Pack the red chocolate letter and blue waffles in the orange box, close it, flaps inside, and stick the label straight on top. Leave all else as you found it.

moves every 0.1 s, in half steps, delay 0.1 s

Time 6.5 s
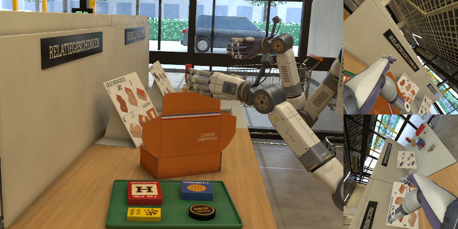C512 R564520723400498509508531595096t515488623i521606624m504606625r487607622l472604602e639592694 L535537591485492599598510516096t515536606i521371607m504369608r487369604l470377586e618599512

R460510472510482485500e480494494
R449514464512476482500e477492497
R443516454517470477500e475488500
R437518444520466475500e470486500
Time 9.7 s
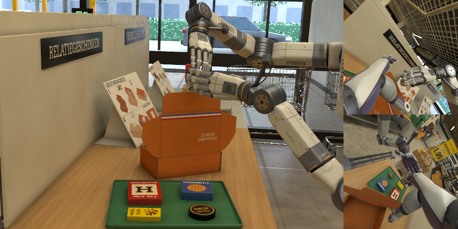C512 R525540620480598493527499404096t515488623i521606624m504606625r487607622l472604602e588526683 L535537591485492599598510516096t515536606i521371607m504369608r487369604l470376585e617600513

R491480495495472513500e499466493
R492484498496478512500e498474492
R492484498497482510500e499476493
R494488499498486508500e498482492
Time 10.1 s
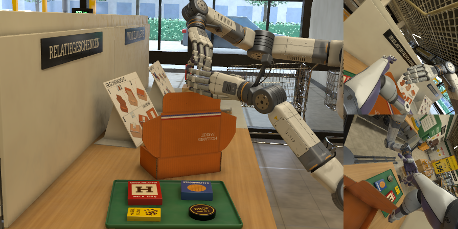C512 R523536619473595486545499411096t515488623i521606624m504606625r487607622l472604602e587519681 L535537591485492599598510516096t515536606i521371607m504369608r487369604l470376585e617599513

R496490500497490505500e498486495
R497494501498494504500e499494497
Re500494500
hold
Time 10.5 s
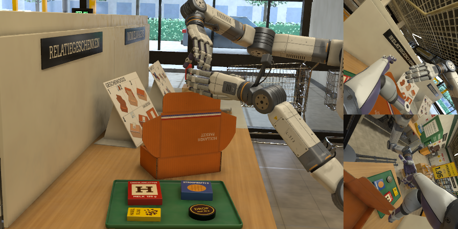C512 R522534619471594483551500414096t515488623i521606624m504606625r487607622l472604602e587516680 L535537591485492599598510516096t515536606i521371607m504369608r487369604l470376585e617599513

hold
hold
R500504500t500503501i500498501m500499500r500496500l500497501 L474528486483500498500t500498502i500501501m500501501r500502502l500500501
R500510500t500512503i500494502m500496501r500494500l500496502 L445556471467498494500t500495504i500503502m500502501r500504504l501502502
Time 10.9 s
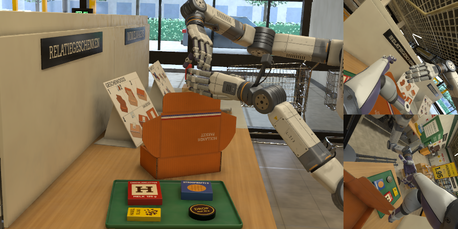C512 R522535619471594483551500414096t515488623i521606624m504606625r487607622l472604602e587516680 L535537591485493599598510515096t515536606i521371607m504369608r487369604l470376585e617599513

R498514499t500505501i500496501m500495500l500498501 L430570461461498493500t500498503i500501501
R497514496t500505500i500495500m500490500r500495500l500495503 L429572462458498494500t500494504i500504502m500503501r500504504l501502503
R500512500i500494499m500496499r500495500l500495503 L433570464458498494500t500500501i500504503m500504504r500503502
R502510501t500503500i500495499m500492500r500495500l500494503 L434570467458498494500t500498502i500504503r500504503l501502503
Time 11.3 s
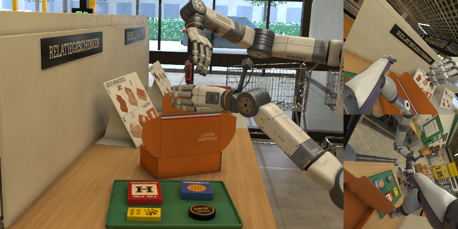C512 R521537618471594483550500414086t515496625i521596627m504598625r488599622l472599605e587517681 L521553583485522596599510514096t515531611i521374609m504372610r487374609l471379588e611590500

R501512503t500504500i500494498m500495500r500495500 L434572467458498494500t500499502i500502503m500504504l501502503
R500512500t500510500i500496499m500490500r500495500l501496502 L432572466458498494500t500497503i500502503m500505504r500504503l501504504
R498514499t500504500i500496500m500495500r500495500l501496502 L432572466459498492500t500497502i500503503m500505504
R498512499t500508500i500495500m500495500r500490500l500491502 L432572466458498494500t500497502i500506504m500505504r500504503l500503503
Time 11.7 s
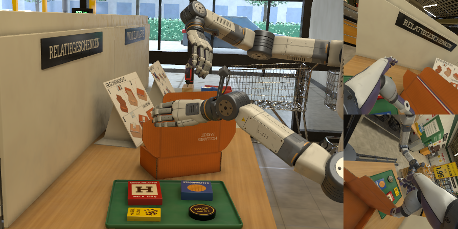C512 R522539618471594483551500414071t515504625i521590625m504589625r488592622l472593608e587519681 L507569576486550586599509512096t515529613i521377613m504378615r487379612l472382592e602581493

R500512500t500504500i500495500m500495500r500495500l500496501 L433572469460498495500
R500510500t500509500i500495500m500495500r500495500l500497500 L435570470460496495500t500498501i500505503m500504502r500503502l500503503
R500512500t500503500i500495500m500495500r500495500l499501499 L437574473463496494500t500497502
R500512500t500508500i500495500m500494500r500489500l499496499 L444578482466498496500t500497502i500502502m500502502r500502501
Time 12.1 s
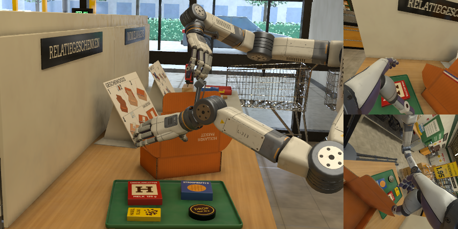C512 R522542618471594483550500414058t515511625i521583625m504584625r488585622l474583611e587520682 L493584569487572568599508511096t515525615i521384617m504383619r487382615l472386595e592576495

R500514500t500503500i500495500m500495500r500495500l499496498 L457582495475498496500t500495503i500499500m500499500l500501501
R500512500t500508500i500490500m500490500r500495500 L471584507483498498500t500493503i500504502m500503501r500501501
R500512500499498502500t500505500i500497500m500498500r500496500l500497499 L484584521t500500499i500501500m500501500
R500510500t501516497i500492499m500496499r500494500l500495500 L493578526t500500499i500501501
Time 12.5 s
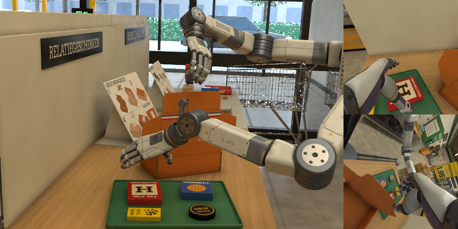C512 R521545618471594483551500414042t515517625i521574625m504575625r488577622l473578609e588522682 L485602568489583555599507510096t515519619i521386619m504385620r488384616l472387596e587577502

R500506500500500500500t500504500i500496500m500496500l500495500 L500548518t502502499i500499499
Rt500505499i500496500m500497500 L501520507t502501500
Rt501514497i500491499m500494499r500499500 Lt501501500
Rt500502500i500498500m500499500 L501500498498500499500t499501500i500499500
